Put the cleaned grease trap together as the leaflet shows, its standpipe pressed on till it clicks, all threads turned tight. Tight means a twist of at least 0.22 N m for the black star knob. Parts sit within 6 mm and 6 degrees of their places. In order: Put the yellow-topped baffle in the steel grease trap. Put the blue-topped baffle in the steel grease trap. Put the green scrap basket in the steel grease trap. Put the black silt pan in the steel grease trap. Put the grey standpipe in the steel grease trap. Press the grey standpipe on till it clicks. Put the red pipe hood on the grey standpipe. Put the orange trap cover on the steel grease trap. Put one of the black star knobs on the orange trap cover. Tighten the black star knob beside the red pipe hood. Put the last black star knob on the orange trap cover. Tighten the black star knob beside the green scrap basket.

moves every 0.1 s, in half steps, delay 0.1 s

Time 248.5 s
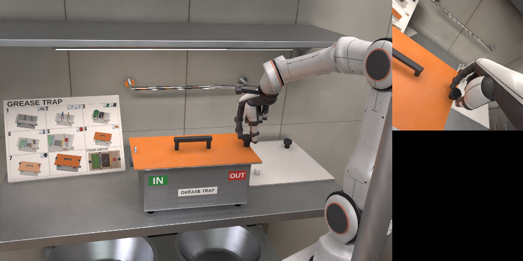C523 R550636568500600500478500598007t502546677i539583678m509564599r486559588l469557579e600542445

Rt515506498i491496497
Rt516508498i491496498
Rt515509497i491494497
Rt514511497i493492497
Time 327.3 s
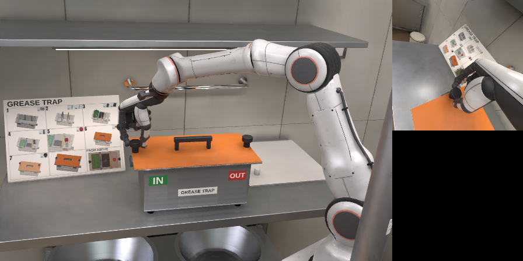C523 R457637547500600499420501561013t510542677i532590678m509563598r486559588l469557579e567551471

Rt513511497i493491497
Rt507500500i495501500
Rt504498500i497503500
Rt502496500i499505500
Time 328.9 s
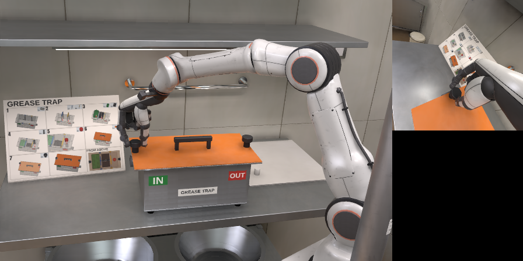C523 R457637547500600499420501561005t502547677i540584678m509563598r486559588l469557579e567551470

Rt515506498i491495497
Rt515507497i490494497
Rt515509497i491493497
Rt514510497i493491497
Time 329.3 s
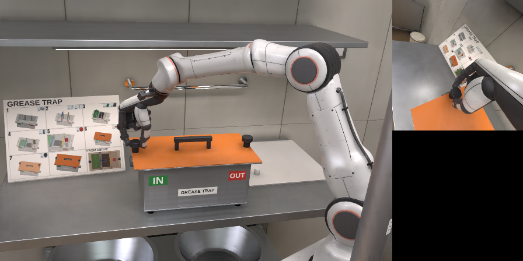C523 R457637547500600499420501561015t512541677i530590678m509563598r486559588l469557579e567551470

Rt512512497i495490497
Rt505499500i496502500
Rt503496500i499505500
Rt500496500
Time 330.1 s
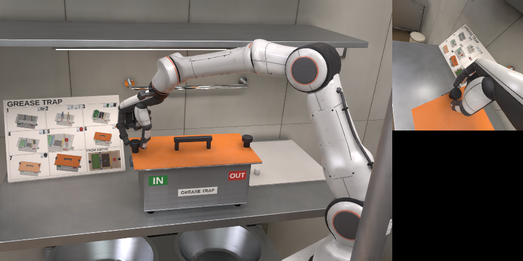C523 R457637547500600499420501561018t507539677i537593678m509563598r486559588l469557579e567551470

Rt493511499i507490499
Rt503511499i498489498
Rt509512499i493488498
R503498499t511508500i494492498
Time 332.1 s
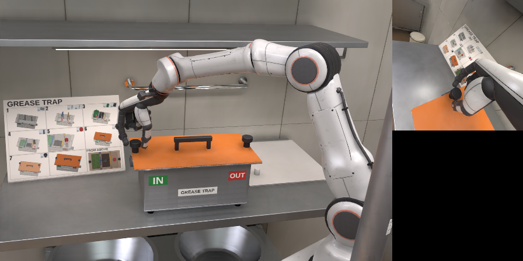C523 R457637547500600499420501561016t503540676i540592678m509563598r486559588l469557579e567551470

Rt499511500i501490499
Rt507512500i494488498
Rt510511499i494489497
Rt510507500i495493498
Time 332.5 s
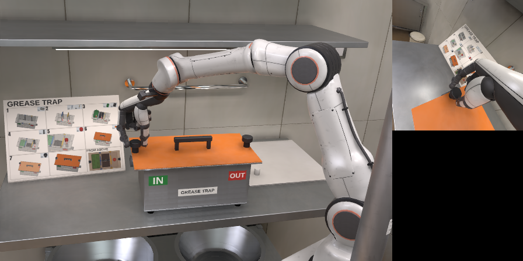C523 R457637547500600499420501561003t500549677i541583678m509563598r486559588l469557579e567551470

Rt511506499i495494497
Rt512505499i493495497
Rt514506498i492496497
Rt515506498i491495497
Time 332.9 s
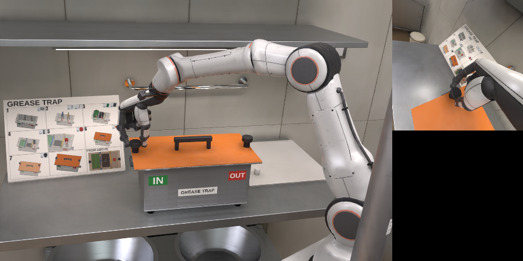C523 R457637547500600499420501561008t504545677i538586678m509563598r486559588l469557579e567551471

Rt515507497i490494497
Rt515509497i491492497
Rt513511497i492491497
Rt511512497
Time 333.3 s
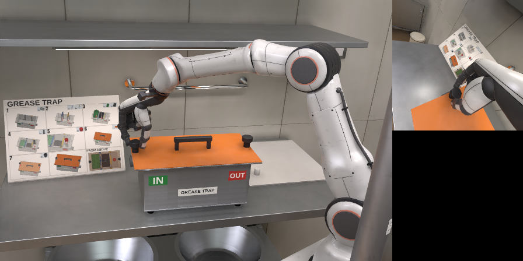C523 R457638547500600499420501560016t516540677i526591678m509563598r486559588l469557579e567551471

Rt504499500i497502500
Rt502496499i500505500
Rt499496500i502505500
Rt492498500i509502500
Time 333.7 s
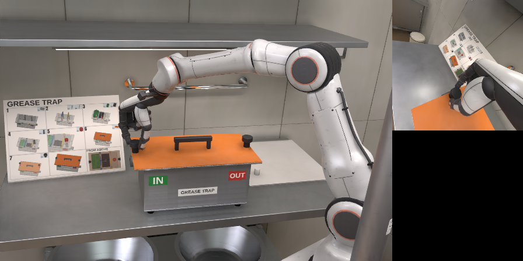C523 R457637547500600499420501561021t521537676i522596678m509563598r486559588l469557579e567551470

Rt483504500i516496500
Rt480510500i519491500
Rt485511500i514489500
Rt495511500i504490500
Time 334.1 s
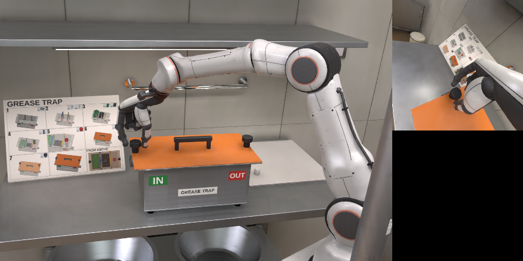C523 R457637547500600499420501561015t502541677i541591678m509563598r486559588l469557579e567551470

Rt504511499i496489498
Rt509512499i493488497
Rt511508500i495493498
Rt511506500i495494498
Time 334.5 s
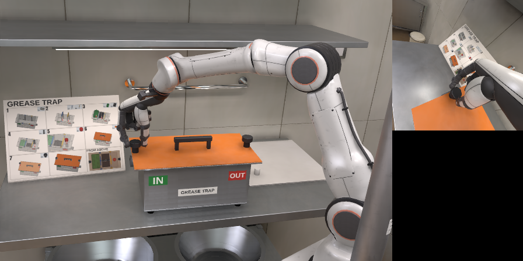C523 R457637547500600499420501561003t501548677i541583678m509563598r486559588l469557579e567551470

Rt512506499i494495497
Rt513506498i493495497
Rt514506498i491495497
Rt515507498i490494498
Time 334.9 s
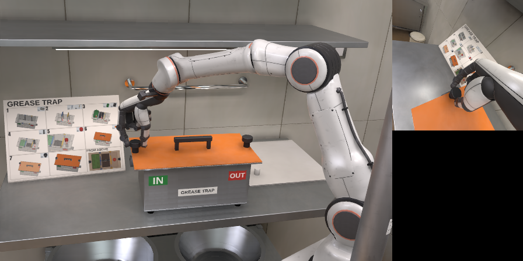C523 R457637547500600499420501561009t505544677i537587678m509563598r486559588l469557579e567551471

Rt515508497i490493497
Rt514510497i492492497
Rt512511497i494491497
Rt507500500i496502500
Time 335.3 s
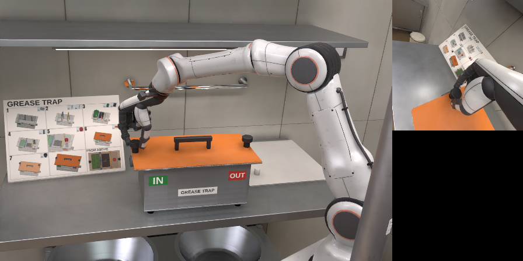C523 R456637547500600499420501560016t516540676i525592678m509563598r486559588l469557579e567551470

Rt505497500i498504500
Rt503496500i500505500
Rt495497500i505503500
Rt486501500i513499500
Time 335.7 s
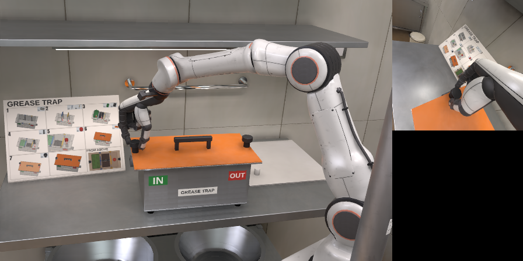C523 R457637547500600499420501560022t521536677i522596678m509563598r486559588l469557579e567551470

Rt480507500i519493500
Rt482511500i517490500
Rt491511500i509490500
Rt501511499i499489498
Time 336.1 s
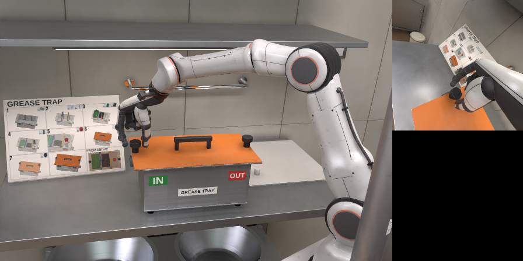C523 R457637547500600499420501561012t499543677i543589678m509563598r486559588l469557579e567551470

Rt509512499i494488497
Rt511508500i494491498
Ri495493498
Rt511506500i494494498
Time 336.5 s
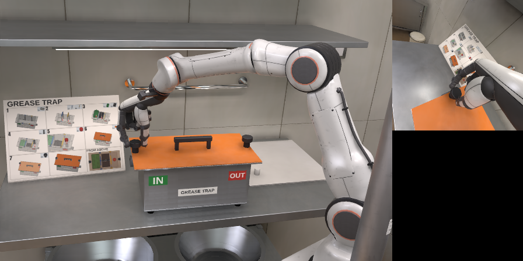C523 R457637547500600499420501561004t501548677i541583678m509563598r486559588l469557579e567551470

Rt513506499i493495497
Rt515505498i491496497
Rt517506498i490496497
Rt518507498i490495498
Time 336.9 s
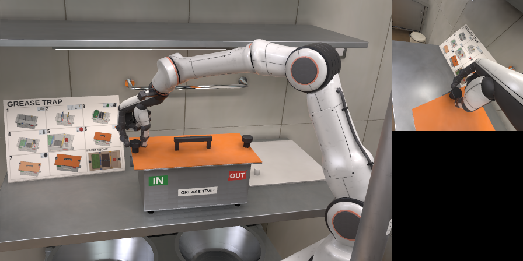C523 R456637546500600499420501560011t506543676i534587678m509563598r486559588l469557579e567551470

Rt517509498i491494498
Rt516510498i492492498
Rt511511497
Rt509507498i498495498
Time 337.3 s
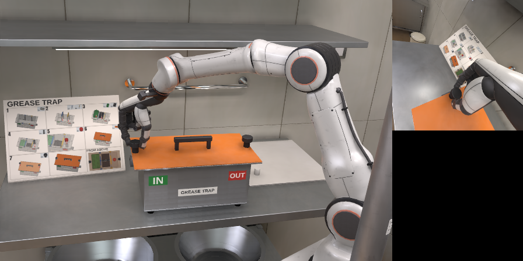C523 R456637547500600499420501560016t514540677i524592678m509563598r486559588l469557579e567551471

Rt508499499i499502499
Rt507496500i499506499
Ri499505500
R503498499
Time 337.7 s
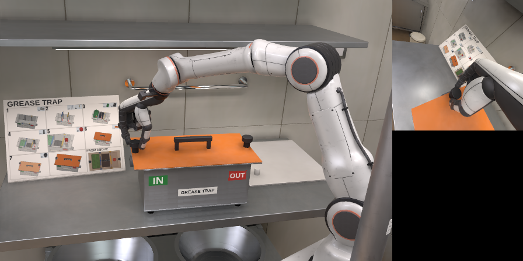C523 R457637547500600499420501560022t521536676i522597678m509563598r486559588l469557579e567551470

hold
hold
hold
Rm500499504r500499502l500499502
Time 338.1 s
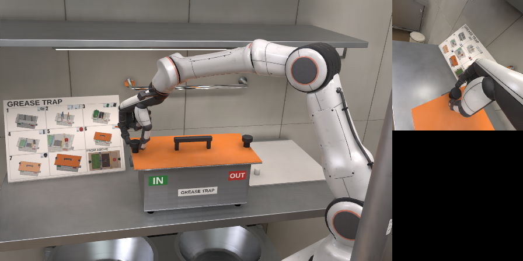C523 R457637547500600499420501561024t521536676i522598678m509563598r486559588l469557579e567551470

Ri499500500m499498506r500497505l501498504
Rm499499506r500498506l501498505
Rt500504501i499495500r500499504
Ri500495500m500501502
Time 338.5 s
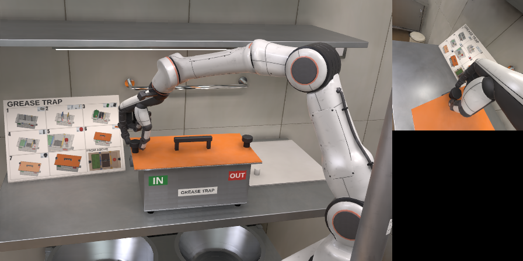C523 R457637547500600499420501561023t521535676i521598678m509561604r486557593l470555584e567551470

Rt500504500i500494500
Rt500501500i500494500
Rt501508498i501492498m500500499r500500499
Rt502519495i503482495m500500496r500500496l500501497
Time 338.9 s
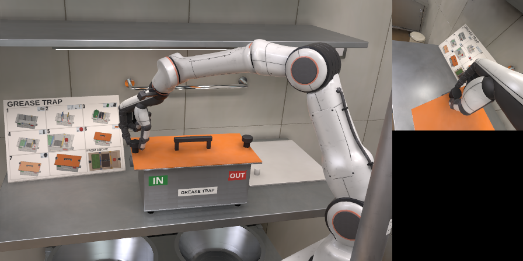C523 R457637547500600499420501561019t521538677i521594679m509562605r486557594l470555584e567551470

Rt503530491i505472490m500499495l501500496
Rt503530490i504472490m500500495r500500496l501501496
R504498498500506500500t503530491i504471490m500500495r500500496l501501496
R503496499500512500500m500500496r500500496
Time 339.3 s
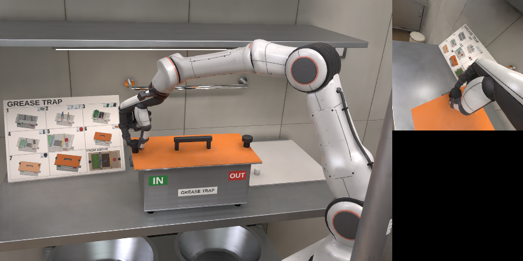C523 R457638547500600499421501561015t522540676i522592678m509562600r486557589l470556580e567551470

R503496499500516500500m500500496r500501496l501501497
R503496499500518500500m500500496r500501496l500501497
R503496499500520500500
R503496499501520498500m500500496r499501496l500501497
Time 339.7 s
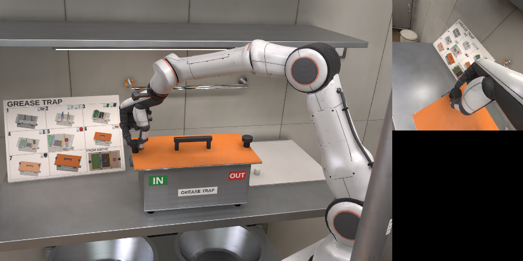C523 R456638547500600499429501570015t519541676i523592678m509562594r486558584l470557576e567551469

R503496499501518498500
R504496501500518500500t509530491m500501497r500501497l500501497
R504496501500520500500m500502498r500502498l500501498
R504496501501520498500
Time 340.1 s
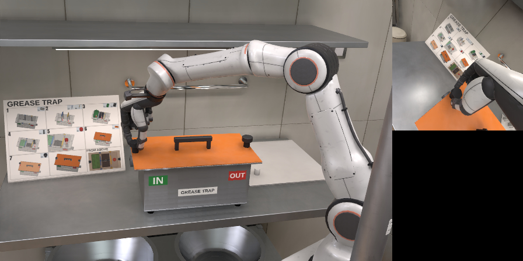C523 R456638547500600499439501579015t516541676i524592678m509562591r486559581l469559573e566551469

R504496501501516498500t513530491m500501499r499502499
R506496499500512500500
R506496499500510500500
R504496501501508498500t515530491i502472490
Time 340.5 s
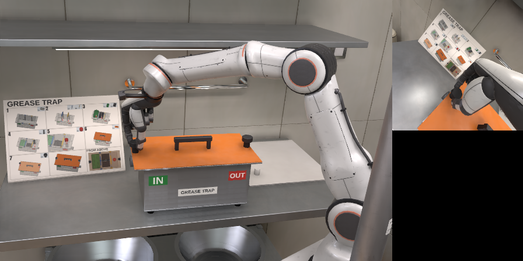C523 R456638547499600499447501585015t515541676i524592678m509564589r485560580l469559572e565551468

R504496501501508498500
R503498499500498500500
R503498499499496502500t516531490i503473490
hold
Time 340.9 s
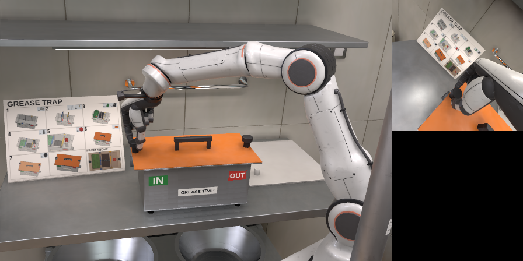C523 R456638547500600499447501585016t516541676i522592678m509564589r485560580l469559572e565552468

hold
hold
Rt511520495i502482495
Rt502505499i500496499
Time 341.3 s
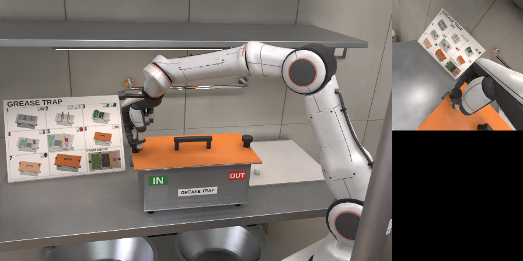C523 R456638547499600499447501585016t516541676i522592678m509564589r485560580l469559572e565551468

Rt500499500i500501500
Rt500499500i500501500
Rt501498500i500502500
Rt501498500i500502500
